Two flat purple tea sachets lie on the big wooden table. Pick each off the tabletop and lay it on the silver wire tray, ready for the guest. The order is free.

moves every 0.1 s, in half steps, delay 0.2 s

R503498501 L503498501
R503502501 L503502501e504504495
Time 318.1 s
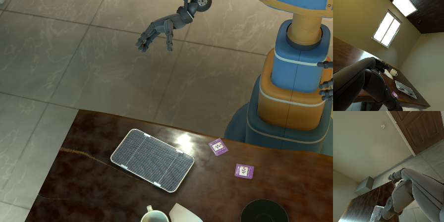C555 R468813536464527411413525542096t517487622i529606624m506607625r482607621e479742609 L599816494404527510515519597096t517513622i529394624m506393625r482393621e693769558

R501514502e501516502 L500516500e512514485
R500530500e501532502 L500532500e515528479
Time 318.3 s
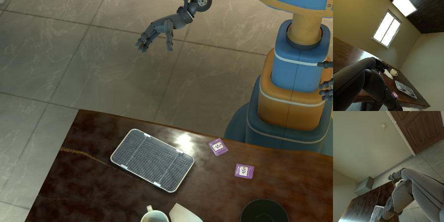C555 R468813536464527411413525542096t517487622i529606624m506607625r482607621e479742609 L599816494404527510515519597096t517513622i529394624m506393625r482393621e693768558

R502542499e503544501 L503542501e512538478
R503548501e506548501 L503548501e509540480
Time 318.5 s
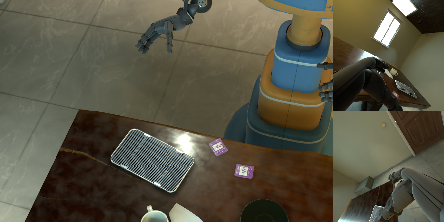C555 R468816536464527411413525542096t517487622i529606624m506607625r482607621e479744609 L599819494404527510515519597096t517513622i529394623m506393625r482393621e694770556

R501546502e506546501 L502546499e505540482
R501538502e500540500 L501538502e506538487
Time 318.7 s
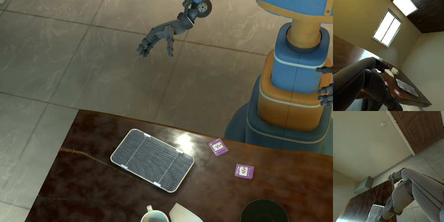C555 R468821535464527411413525542096t517487622i529606624m506607625r482607621e479748609 L599824494404527510515519597096t517513622i529394623m506393625r482393621e695774554

R503534501e500538500 L501536502e510536489
R502536499e500540500 L503538501e509538487
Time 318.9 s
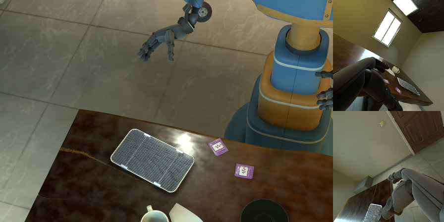C555 R468826536464527411413525542096t517487622i529606624m506607625r482607621e480754609 L599830494404527510515519597096t517513622i529394623m506393625r482393621e696779552

R502538499e500542500 L502538499e508538486
R500532500e498536501 L500532500e510536486
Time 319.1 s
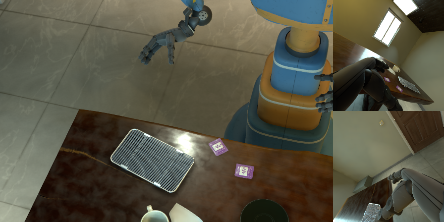C555 R468831536464527411413525542096t517487622i529606624m506607625r482607621e480758609 L599834494404527510515519597096t517513622i529394623m506393625r482393621e697783551

R501518502e495524503 L501518502e514526489
Le511510491
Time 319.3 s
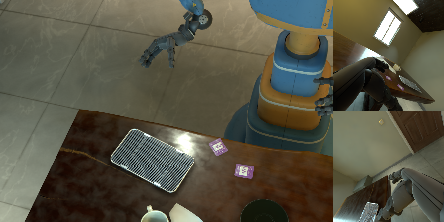C555 R468835535464527411413525542096t517487622i529606624m506607625r482607621e480763609 L599838494404527510515519597096t517513622i529394623m506393625r482393621e698787549

L503498501
hold
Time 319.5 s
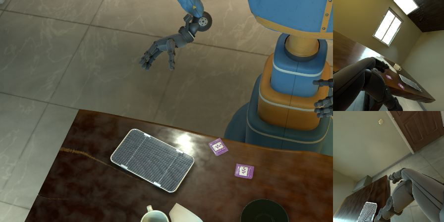C555 R468837536464527411413525542096t517487622i529606624m506607625r482607621e479766609 L599840494404527510515519597096t517513622i529394623m506393625r482393621e699790548

hold
hold
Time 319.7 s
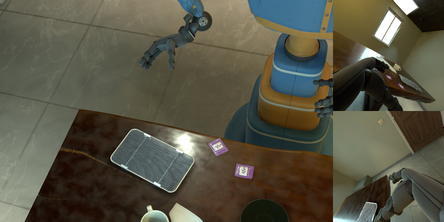C555 R468836536464527411413525542096t517487622i529606624m506607625r482607621e479766609 L599839494404527510515519597096t517513622i529394623m506393625r482393621e700790547

Rm500499500
Rm500488501r501494501
Rm500457489r503467498
Ri500499500m500442465r505439475
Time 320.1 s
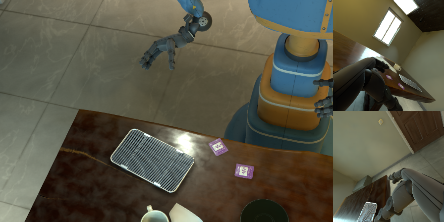C555 R468837536464527411413525542096t517487622i529606624m506607625r482607621e479766609 L599840494404527510515519597096t517513622i529394623m506393625r482393621e700790547

Rm500456456r504445454
Rm500479466r502469451
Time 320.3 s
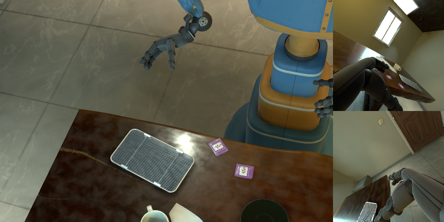C555 R468837536464527411413525542094t517487622i529606624m506590624r483596622e479766609 L599840494404527510515519597096t517513622i529394623m506393625r482393621e700790547

Rr500492473
Rm500498493r500498491
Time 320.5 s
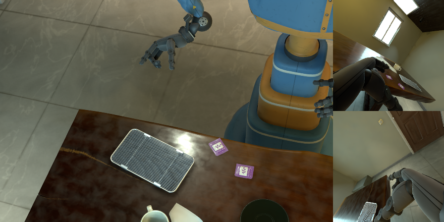C555 R468837536464527411413525542073t517487622i529605624m506549594r487548598e479766609 L599840494404527510515519597096t517513622i529394623m506393625r482393621e700790547

Rm500500495r500500495
R507498493501498502500t500505501i499490501
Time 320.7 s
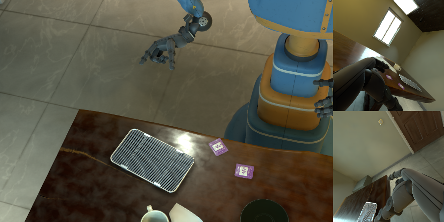C555 R468837536464527411413525542071t517487622i529605624m506544580r487540572e479766609 L599840494404527510515519597096t517513622i529394623m506393625r482393621e700790547

R521502477506492501500t500510502i499485502
R537506458510486501500t500510501i499485501
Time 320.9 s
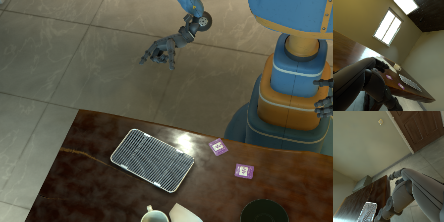C555 R468837536464527411413525542071t517487622i529605624m506544577r487540570e479766609 L599840494404527510515519597096t517513622i529394623m506393625r482393621e700790547

R554510440514478503500t500512500i499487500
R563512427518474505500t500512500i499489500
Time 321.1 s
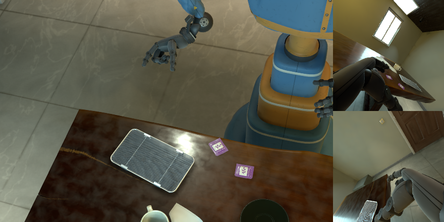C555 R470837533467529410412524540062t517492623i528596625m506544575r487540567e480767609 L599840494404527510515519597096t517513622i529394623m506393625r482393621e700790547

R563510424519474504500t500512500i499488500
R565510423518474503500t500514500i499489500
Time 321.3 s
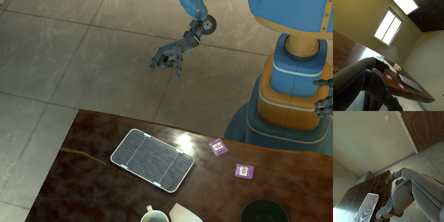C555 R476839527474533409408521534051t517499624i527587625m506544575r487540567e481770606 L599840494404527510515519597096t517513622i529394623m506393625r482393621e700790547

R566510425518472503500t500512500i500495500
R563510427518474503500t500501500i500498500
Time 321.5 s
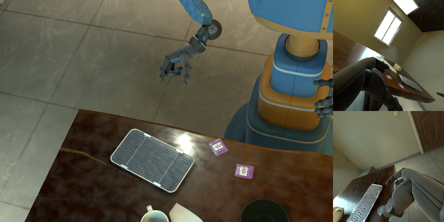C555 R483840518482539410405517527040t517506623i527580625m506544575r487540567e483774603 L599840494404527510515519597096t517513622i529394623m506393625r482393621e700790547

R559508432517476504500t500508499i499489498m500500498r500500498e499518442
R555508437515478502500t500499500i500498500m500499500r500500499e478500410
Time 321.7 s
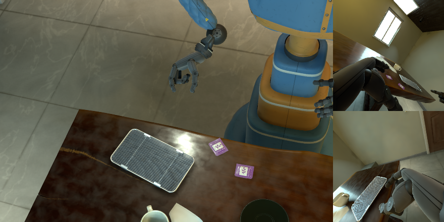C555 R491842509490545411403514518028t517515624i526574625m506544575r487540567e485777598 L599840494404527510515519597096t517513622i529394623m506393625r482393621e700790547

R553508438515478502500t500504500i500501500r500500501e472484388
R550510437515478502500m500500501r500500501e479478381
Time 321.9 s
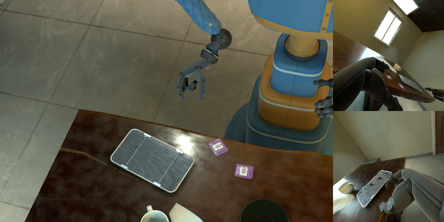C555 R498843502498551414401512510027t517515623i526572625m506544575r487540566e485780592 L599840494404527510515519597096t517513622i529394623m506393625r482393621e700790547

R555514434517478504500e492476375
R561516428518474503500e504472367
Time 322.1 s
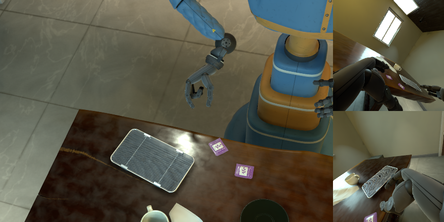C555 R504845495504556417401511502024t517517623i526571625m506543575r487540566e482778580 L600840494404527510515519597096t517513622i529394623m506393625r482393621e700790547

R563516424518474503500e517466366
R563520424519474504500e532464371
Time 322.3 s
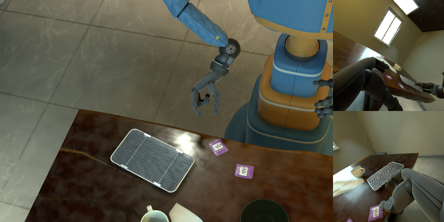C555 R510847487510561421401510494023t517519623i526573625m506544575r487540567e481776566 L599840494404527510515519597096t517513622i529394623m506393625r482393621e700790547

R556518431518476505500e539464390 L501498502
R546516445515480502500e538470414
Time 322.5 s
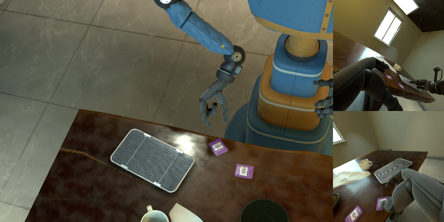C555 R517849479517566427402509485023t517519623i526573625m506544575r487540567e483773551 L599840494404527510515519597096t517513622i529394623m506393625r482393621e700790547

R531512466510486501500e529478444
R513504487
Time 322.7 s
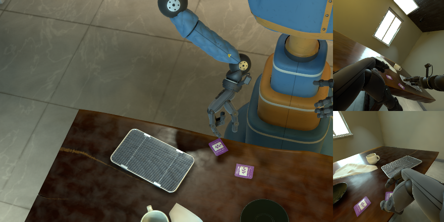C555 R524852471522571433403508476023t517519623i526573625m506544575r487540567e488769538 L599840494404527510515519597096t517513622i529394623m506393625r482393621e700790547

hold
hold
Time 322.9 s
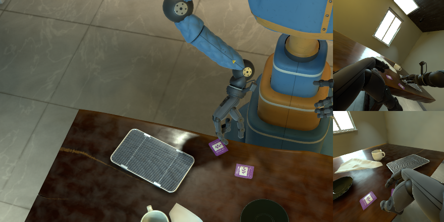C555 R528854467526574437405509471023t517519623i526573625m506544575r487540567e491767532 L600840494404527510515519597096t517513622i529394623m506393625r482393621e700790547

hold
hold
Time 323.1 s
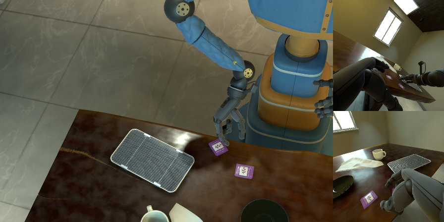C555 R528854466526574438405509471023t517519623i526573625m506544575r487540567e492766531 L599840494404527510515519597096t517513622i529394623m506393625r482393621e700790547

hold
R499496503
R500494504
hold
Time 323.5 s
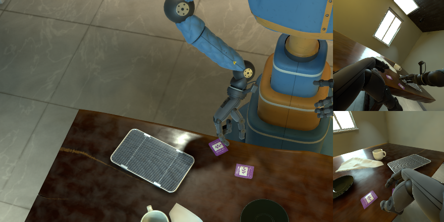C555 R528854466526574438405509471023t517519623i526573625m506544575r487540567e492766531 L600840494404527510515519597096t517513622i529394623m506393625r482393621e700790547

hold
hold
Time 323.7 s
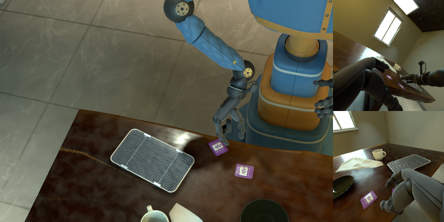C555 R528854467526574438405509471023t517519623i526573625m506544575r487540567e491766531 L599840494404527510515519597096t517513622i529394623m506393625r482393621e700790547

R509510480503500501500e520500480
R517522459507500503500e544500461
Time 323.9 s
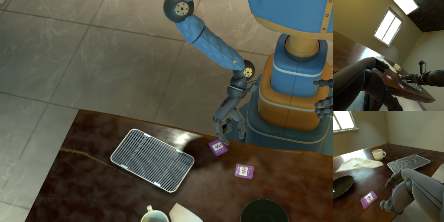C555 R528854467526574438405509471023t517519623i526573625m506544575r487540567e491766531 L599840494404527510515519597096t517513622i529394623m506393625r482393621e700790547

R522530441508500505500e564500448
R525536435509500504500e579500445
